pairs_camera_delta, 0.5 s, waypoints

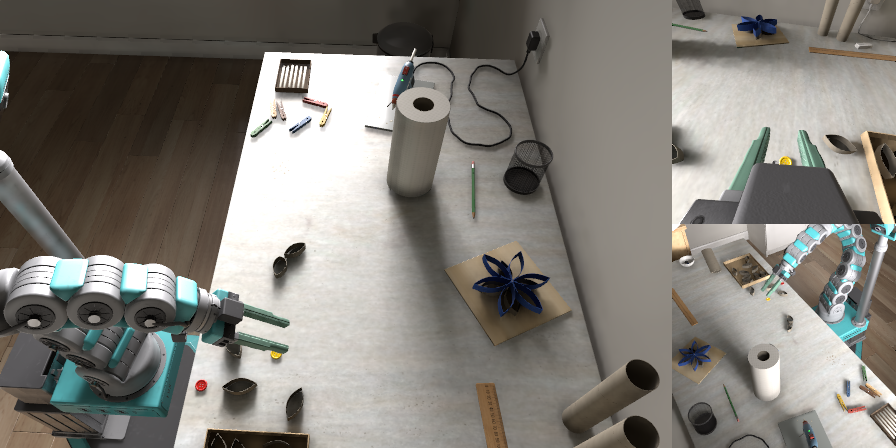R -96 195 854, 78 36 51, 2 80 -59, 37. Camera 895, 0 -59 -81

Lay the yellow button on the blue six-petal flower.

position x=-30 y=+25 z=+19 rotation rx=+0.4 ry=-0.3 rz=+0.1
